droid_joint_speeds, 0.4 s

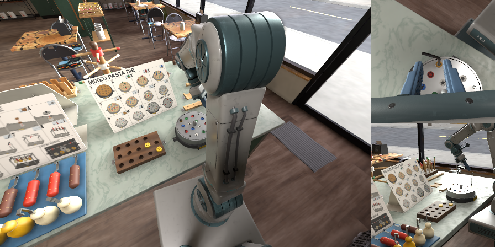R joints -5 10 -10 111 -23 84 136, 391 -113 207, -41 -38 -83, -72 70 3, 30. Torso joints 441. Camera -3 127 627, 61 -19 -77, -30 -95 0

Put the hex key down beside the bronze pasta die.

[-0.11, 0.41, -0.25, -0.34, 0.22, 0.50, 0.56, 0.72, 0.001]
